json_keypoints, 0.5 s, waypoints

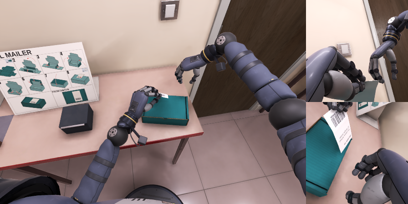R 624 -71 155, 0 0 -100, -2 100 0, 32, tips 15 23 125, 21 70 125, 4 71 125, -13 71 121, -28 73 109. L 495 46 182, 71 -58 -39, -51 -5 -86, 0, tips 15 -38 124, 22 -49 125, 5 -52 125, -13 -56 121, -28 -49 109. Base. Head 9 54. Camera 122 11 662, 58 9 -81, 15 -99 0
{"right": {"points": [623.8, -71.2, 275.2, 624.4, -96.9, 155.1, 623.4, -44.7, 155.2], "thumb": [15.1, 23.2, 124.5], "index": [21.0, 70.1, 125.2], "middle": [4.4, 70.8, 125.0], "ring": [-12.7, 71.2, 121.4], "little": [-27.5, 73.1, 109.1]}, "left": {"points": [409.7, 115.9, 229.2, 490.2, 45.7, 173.7, 500.5, 46.8, 190.8], "thumb": [14.8, -38.4, 124.5], "index": [21.8, -49.3, 125.3], "middle": [4.5, -51.6, 124.9], "ring": [-12.6, -56.2, 121.0], "little": [-27.6, -49.4, 109.1]}, "base": [0.0, 0.0, 0.000], "head": [0.149, 0.950]}

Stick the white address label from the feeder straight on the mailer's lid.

{"right": {"points": [623.7, -71.0, 275.2, 624.3, -96.4, 155.1, 623.3, -44.6, 155.3], "thumb": [15.2, 23.6, 123.8], "index": [21.0, 70.2, 124.9], "middle": [4.4, 70.9, 125.0], "ring": [-12.7, 71.5, 121.4], "little": [-27.5, 72.9, 109.1]}, "left": {"points": [423.7, 76.9, 225.5, 503.0, 4.7, 170.7, 513.1, 5.3, 188.2], "thumb": [15.5, -44.8, 122.5], "index": [21.0, -44.5, 123.4], "middle": [4.2, -49.5, 123.7], "ring": [-12.6, -55.6, 121.0], "little": [-27.9, -49.9, 109.1]}, "base": [-0.1, 0.0, 0.000]}
